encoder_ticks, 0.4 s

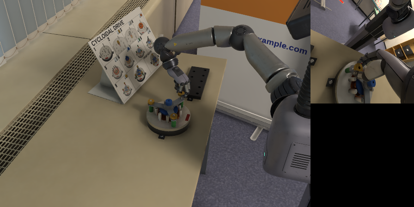R joints 119 49 40 69 140 104 37, 448 -312 108, 0 0 -100, -86 50 0, 20, tips 13 21 104, 20 54 105, 5 54 105, -8 36 47. Torso joints 753. Base. Camera 233 772 903, 23 -76 -61, -96 -29 0
3407,2607,2507,2831,3641,3227,2470,20,13,21,104,20,54,105,5,54,105,-8,36,47,753,0,0,2048

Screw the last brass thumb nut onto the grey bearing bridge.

3402,2607,2506,2832,3640,3222,2469,5,14,31,101,19,48,103,5,50,103,-8,36,47,753,0,0,2048
